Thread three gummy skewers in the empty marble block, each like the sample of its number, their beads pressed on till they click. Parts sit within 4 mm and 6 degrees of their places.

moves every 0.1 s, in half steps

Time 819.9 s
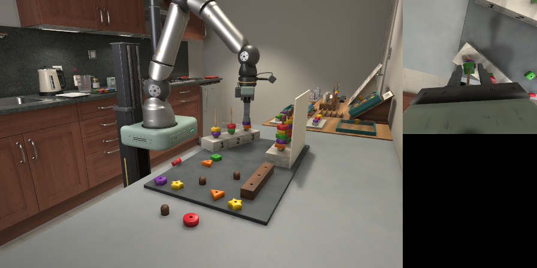C516 R543556488500600501484501401037e485441528

hold
hold
hold
R500472500500506500500
R498442499500512500500
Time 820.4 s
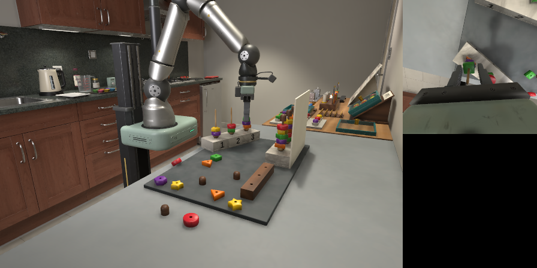C516 R543554488500600501482500402037e483440528

R495416493500518500500
R497402485500522500500
R490404465500526500500
R482416443499526502503
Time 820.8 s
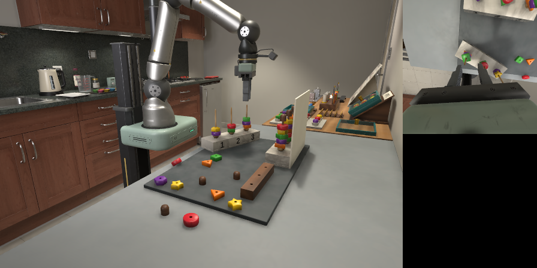C516 R541534484500600500467500406037e472437528

R475444420499526502500
R473472405500526500500
R471496398500526500500
R468510398500526500500
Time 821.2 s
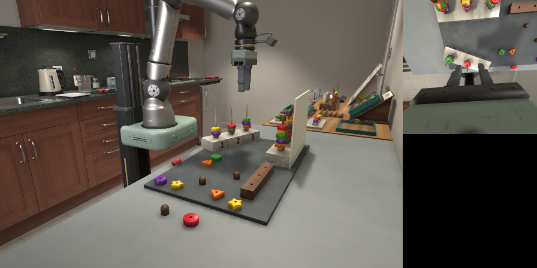C516 R536526464500600500448500414040e475438524

R468520398500526500500
R469528399500526500500
R471534400499526502500e559528458
R469536402497526500500e555532452
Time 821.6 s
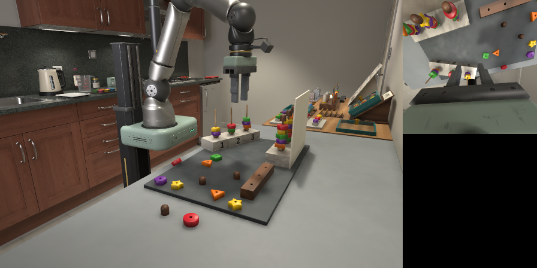C516 R529532442499600501432500426040e486443516

R471540403498526499500e549536444
R468542404498526499500
R470544405500526500500
R471546406500526500500
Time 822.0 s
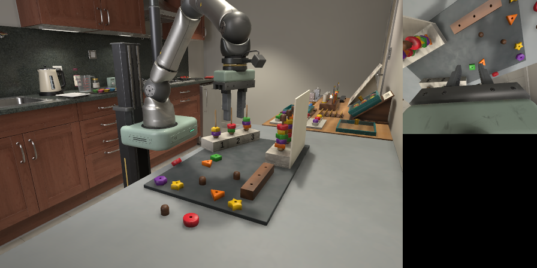C516 R522541421500600501419500441040e496452502

R473550407498526499500
R472550409497526500500
R472550409499526502500
R472554409500526500500
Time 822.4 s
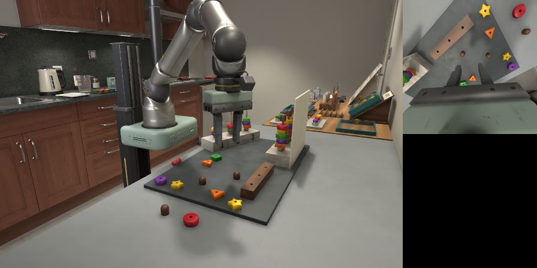C516 R516552400499600501409499459040e501465485

R472556412498528499500
R474556416498526499500
R483548436498522499500
R489538460498518499500e504544467
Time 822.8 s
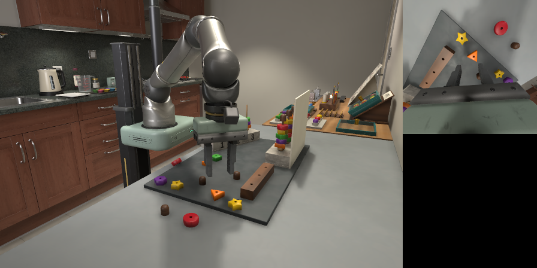C516 R510564383500600501403500477040e501480469

R494522482497510500500e507524485
R499514494
R498506499500500500500
R500502500
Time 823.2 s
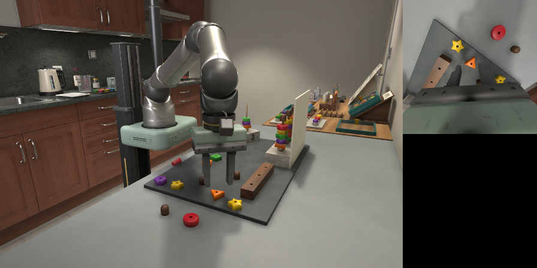C516 R510568380500600500402500482040e501483467

hold
hold
R500514500
R500530500
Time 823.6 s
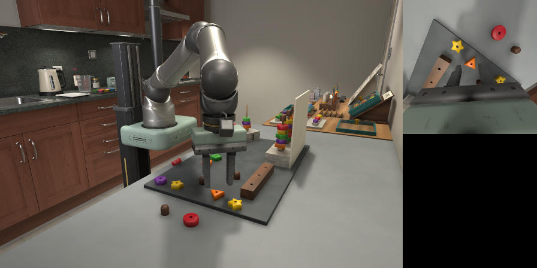C516 R510569380500600500402500481040e501484466

R500534500
R500526500500500500497
R500516500498500499496
R500508500498500499497
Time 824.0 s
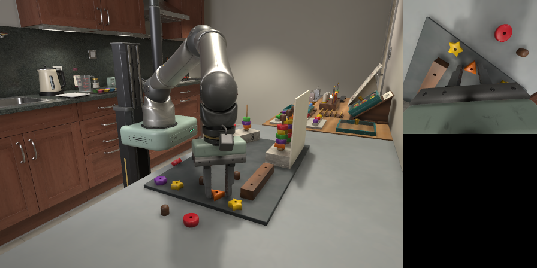C516 R510575380500600500402500481036e502486465

hold
R500500500500500500497
R500500500
R500500500500500500497
hold
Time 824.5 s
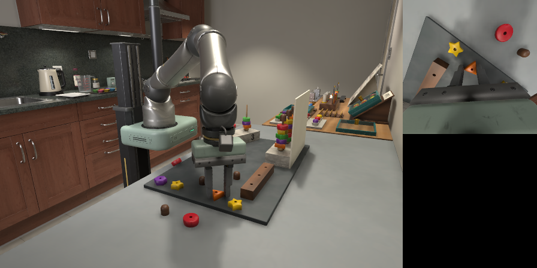C516 R510575380500600500402500481029e502486465

R500500500500500500497
hold
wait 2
R500500500500500500497
hold
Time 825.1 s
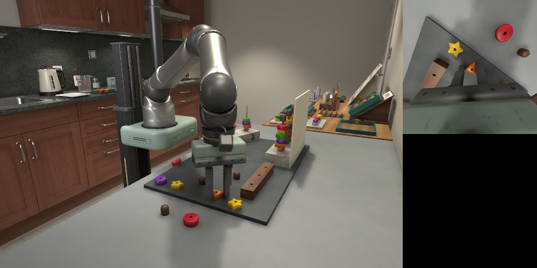C516 R510575380500600500402500481026e502486465

hold
R504478514
R507454532
R511440559500502500500
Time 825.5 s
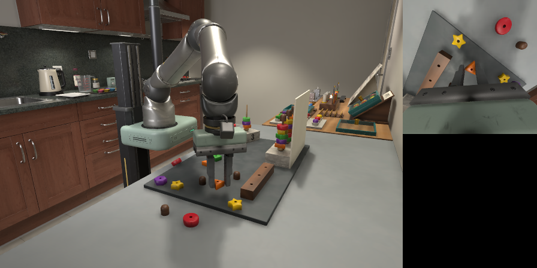C516 R511568385500600500402500482026e502481469

R515442580502502501497
R520444592502502501496
R520448595500502500508e507434586
R519452596500502500508
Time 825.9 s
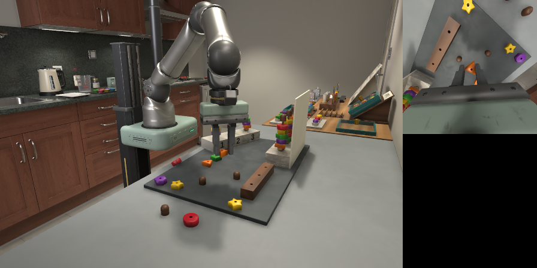C516 R515557405501600499401500483024e504466486

R519456599502504501500
R519458599
R521458598502502501500
R519460599502502501500
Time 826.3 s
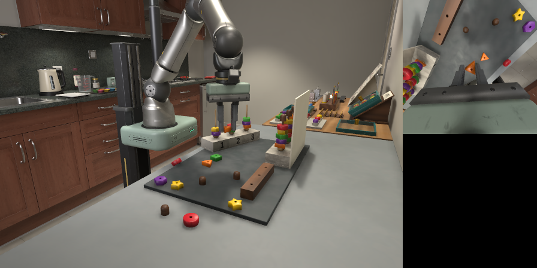C516 R519547427500600500401500485024e499453505

R519462599
R521462600500502500500
R521462600500504500500
R521462600e440466560
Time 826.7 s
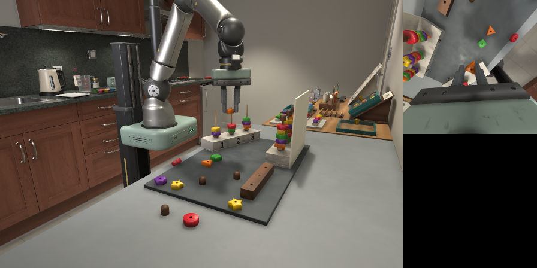C516 R523539449500600499401500487024e488443521

R521464600502502501500
R521466600502502501500
R519466596502502501500
R514474577503502500500
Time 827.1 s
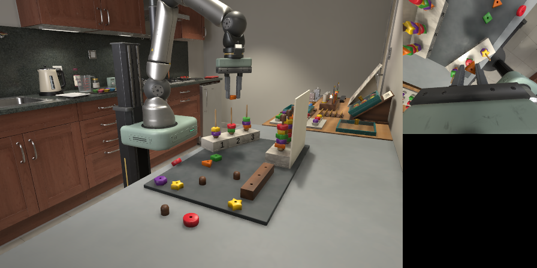C516 R528531470500600499401500489024e471437529

R511482553501502498500
R509490530500502500500
R504496517
hold
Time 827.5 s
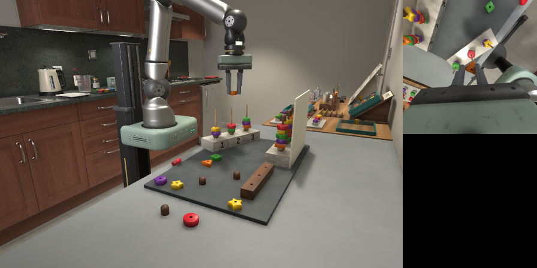C516 R529530477500600500401500490024e464436529

hold
R500500500
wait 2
R496524502
R493546502
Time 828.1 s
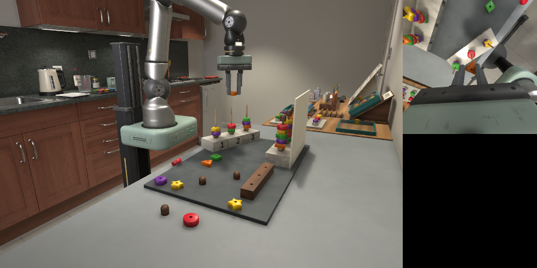C516 R528531477500600500401500490024e465436529

R496548502
R499538502
R500526500
R500520500
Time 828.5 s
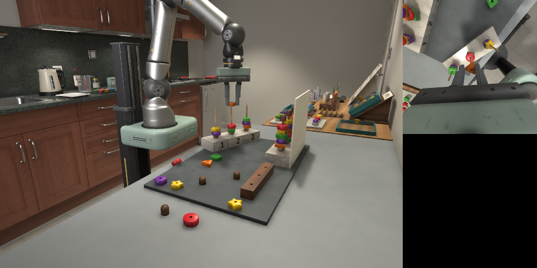C516 R528540477500600500401500490024e470437530

R500512500
R500506500
hold
hold
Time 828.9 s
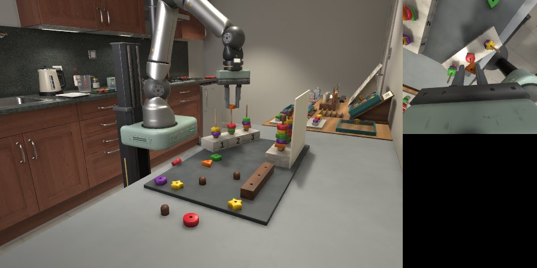C516 R528542477500600500401500490024e471437530

hold
R502540501501500498500
R505574504
R506568502
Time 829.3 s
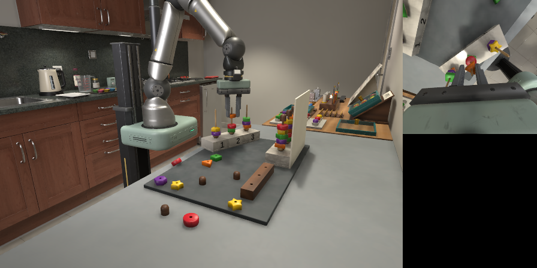C516 R529552477500600500401500490024e478438531

R502542501
R500520500
R500508500500500500516
hold
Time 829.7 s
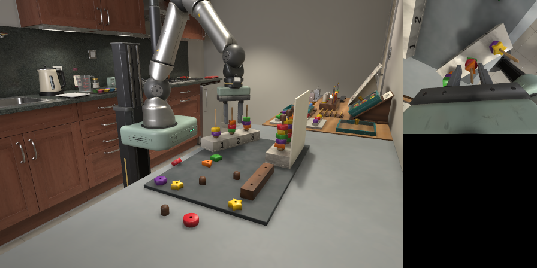C516 R529556477500600500401500490040e483440530

hold
hold
hold
hold
R499474494500496500500
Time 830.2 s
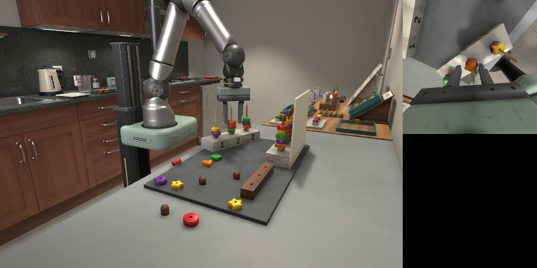C516 R529556477500600500401500490040e483440530

R496450483500492500500
R486450452500486500500e484496492
R477464418500480500500e512506482
R474482400500478500500
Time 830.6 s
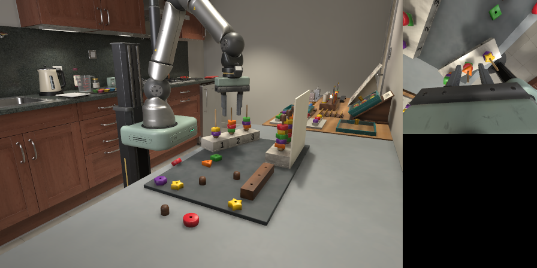C516 R526547467500600500402500479040e480439528

R469496396500478500500
R469506396500478500500
R471512398500478500500
R471514398499478502500
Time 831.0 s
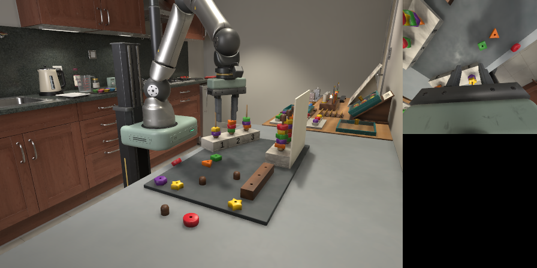C516 R519547444500600501407501463040e490444517

R471516398499478502500
R471518398498478499500
R471520398498478499500
R469520399498478499500
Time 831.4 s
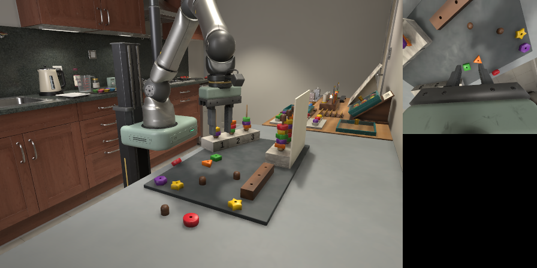C516 R513551422500600501415500448040e496452501

R469520399500478500500e514548421
R471522400500478500500
R474524400498478499500
R469524399498480499500
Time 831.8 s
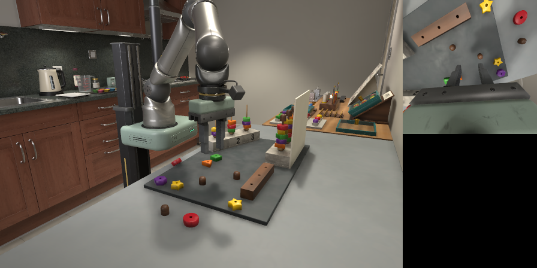C516 R506556400500600501425501434040e497463482

R469526399497480500500
R474528400497478500500
R471528400500478500500
R471532400500478500500
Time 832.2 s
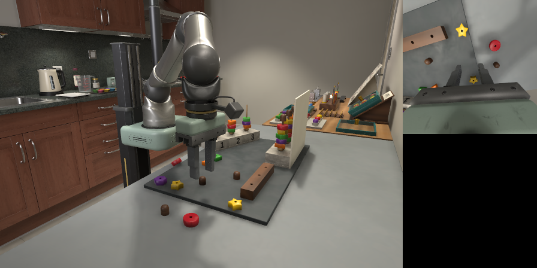C516 R500562377500600501436500423040e492479464

R474534406498478499500
R479530428498482499500
R486526452498486499500
R496518476497492500500
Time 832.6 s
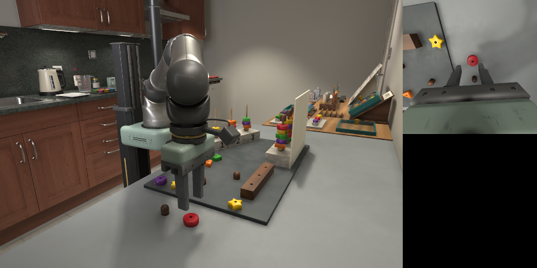C516 R495568361500600501448501415040e484497450

R499512492
R501504498
R498502499500500500500
hold
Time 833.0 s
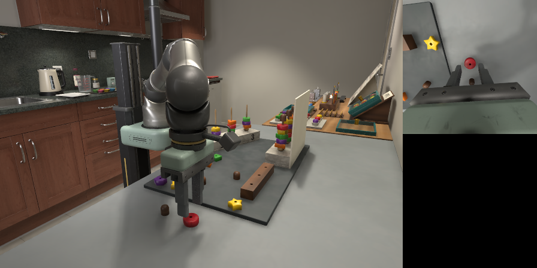C516 R495570360500600500449500414040e484499449

R500500500
hold
hold
R500516500
R500532500
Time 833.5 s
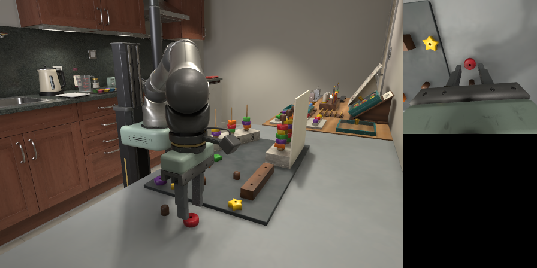C516 R495572360500600500449500414040e484499449

R500534500
R500524500500500500497
R500516500
R500510500500500500497
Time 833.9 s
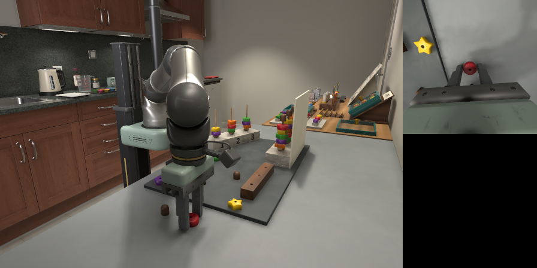C516 R495577360500600500449500414034e484501448

hold
R500500500500500500497
R500500500
R500500500500500500497
hold
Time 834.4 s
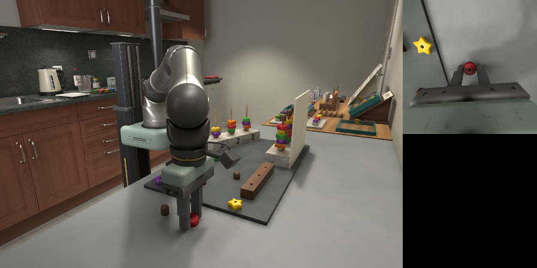C516 R495578360500600500449500414031e484501448

hold
hold
R500500500501500498497
hold
hold
